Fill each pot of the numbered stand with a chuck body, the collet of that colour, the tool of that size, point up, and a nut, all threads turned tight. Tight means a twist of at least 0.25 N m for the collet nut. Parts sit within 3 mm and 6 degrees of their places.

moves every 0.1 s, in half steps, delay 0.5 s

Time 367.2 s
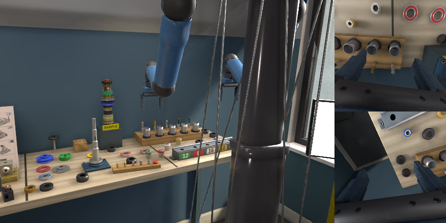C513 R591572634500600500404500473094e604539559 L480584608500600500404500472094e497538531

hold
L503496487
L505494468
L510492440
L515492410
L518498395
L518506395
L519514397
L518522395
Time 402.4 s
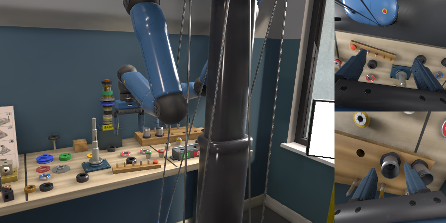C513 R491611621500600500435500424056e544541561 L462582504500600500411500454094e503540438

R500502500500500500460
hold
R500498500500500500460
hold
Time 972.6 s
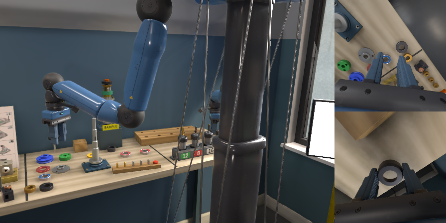C513 R576627651500600500501500600049e579546574 L395590495501600500461500408030e468556477

R506460482500462500500
R507462480500462500500
R507462478500464500500
R509464475500464500500
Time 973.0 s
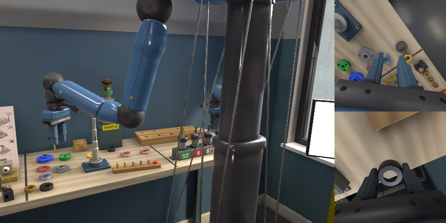C513 R576618649500600500476500597049e579548570 L395590495501600500461500408030e468556477

R510466473498464500500
R510468471498464500500
R509470469500464500500
R511474467500462500500
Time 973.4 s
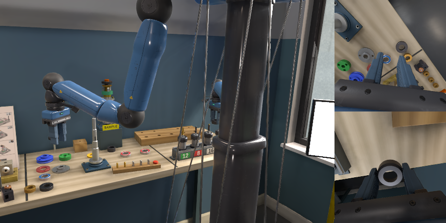C513 R578609645500600500450500586049e580550566 L395590495501600500461500408030e468556477

R512474466500462500500
R512476466500464500500
R512480464498464500500
R513482462498464499500
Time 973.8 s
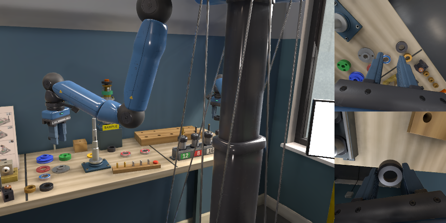C513 R580602639500600500428500569049e581552560 L395590495501600500461500408030e468556477

R513484462500464498500
R513484462500464500500
R515486459500462500500
R515490459500462500500
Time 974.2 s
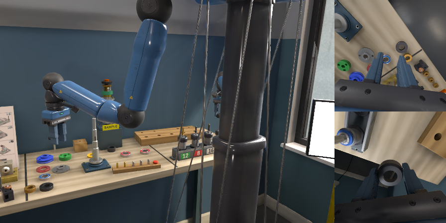C513 R582596632500600500411500546049e581554554 L395590495501600500461500408030e468556477

R513492460500464500500
R513494460500464500500
R515498457498464500500
R515500457498464500500
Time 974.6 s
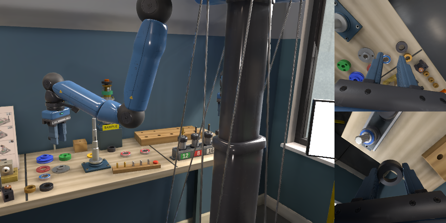C513 R585593623500600500402500519049e582556547 L395590495501600500461500408030e468556477

R512500464500466500500
R511502469500472500500
R509502477500480498500
R505502486500488498500
